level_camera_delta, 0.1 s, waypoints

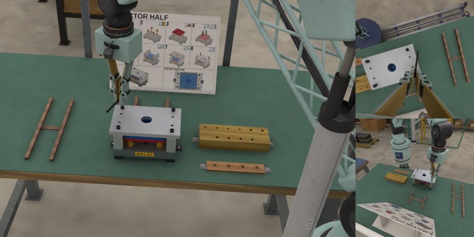R -140 894 1216, 0 100 0, -90 0 44, 5. Base. Camera 1069, 3 63 78, 100 -5 0

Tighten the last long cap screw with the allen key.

R520495500499512500496 B500500500
